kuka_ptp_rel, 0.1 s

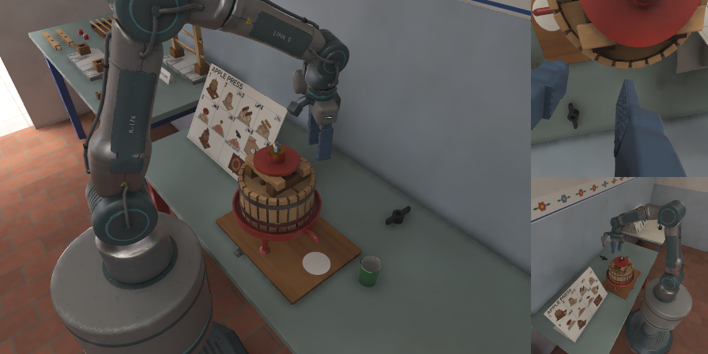R joints 6 14 107 7 57 10, 520 -28 304, 5 10 -99, 34 93 11, 50. Torso joints 102. Base. Camera -19 -646 904, 40 63 -66, 84 -55 -2

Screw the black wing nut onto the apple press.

PTP_REL {A1 0.50, A2 3.36, A3 -2.42, A4 -0.59, A5 -0.87, A6 -1.86}
GRIP(47.4)
